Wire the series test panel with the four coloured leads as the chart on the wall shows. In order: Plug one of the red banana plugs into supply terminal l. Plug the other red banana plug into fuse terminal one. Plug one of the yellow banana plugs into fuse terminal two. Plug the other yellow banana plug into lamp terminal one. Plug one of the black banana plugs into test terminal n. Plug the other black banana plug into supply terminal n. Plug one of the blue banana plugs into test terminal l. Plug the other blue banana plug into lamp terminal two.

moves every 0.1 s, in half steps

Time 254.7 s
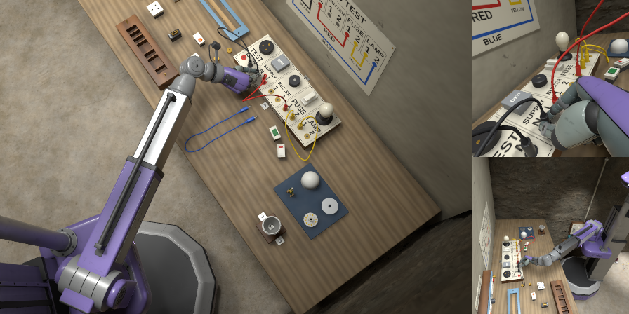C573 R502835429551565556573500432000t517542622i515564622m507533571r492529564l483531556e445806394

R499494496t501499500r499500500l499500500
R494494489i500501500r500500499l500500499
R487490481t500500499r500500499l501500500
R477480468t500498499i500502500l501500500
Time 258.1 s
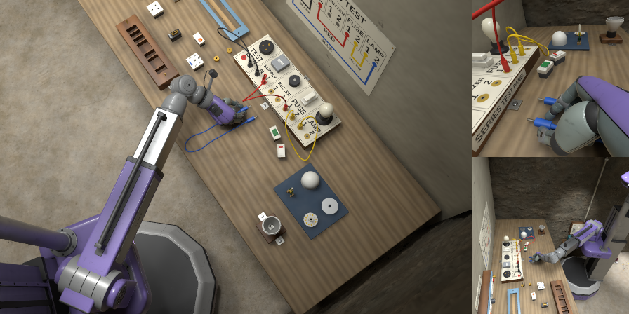C573 R491845399555575537550506413000t516535622i516562622m506537587r491531578l482532570e438808380

Rt499505500
Rt498505500
Rt499500499i499500500
Rt499504498i500499500r500500499
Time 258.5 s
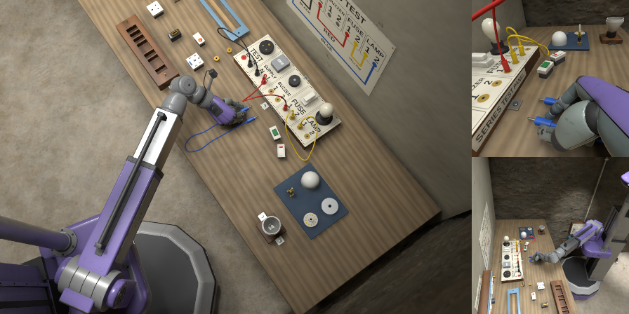C573 R491845399555575537550506413000t516538623i516563622m506537587r491531578l482532570e438808380

Rt500509496i501494499m501499497r500499497l501500498
Rt501514494i502489497m501498496r500499496l501499496
Rm500498496r500499496l502499496
Rt501514495i502487497m500498496r500499496l502499496
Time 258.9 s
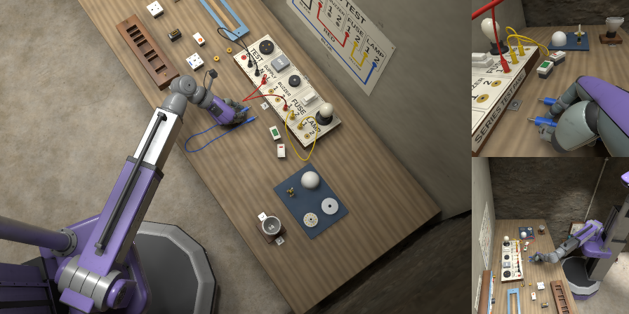C573 R491845399555575537550506413000t516540621i516562622m507535584r492531575l483532567e438808380

Rt501513496m500498496r500499496l502500496
Rm500498496r500499496l501499496
Rt501513495m500499496r500499496l501499496
R500498500t501515494i502487497m500499496r500499496l500499496
